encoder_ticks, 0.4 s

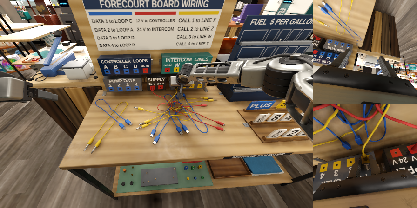R joints 89 30 -111 69 60 -46 64, 675 -211 76, 63 -5 -78, 8 100 0, 25. L joints 40 79 -24 129 67 -78 41, 447 325 236, 64 -3 -77, 5 100 0, 85. Torso joints 440. Base. Head -8 43. Camera 122 -11 469, 73 -10 -68, -13 -99 0
3064,2385,789,2833,2733,1527,2772,25,2507,2943,1771,3511,2813,1164,2515,85,440,0,0,2048,1960,2537

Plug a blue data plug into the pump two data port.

3153,2441,786,2954,2762,1462,2779,25,2459,2955,1764,3474,2895,1284,2319,57,442,0,0,2048,1960,2535
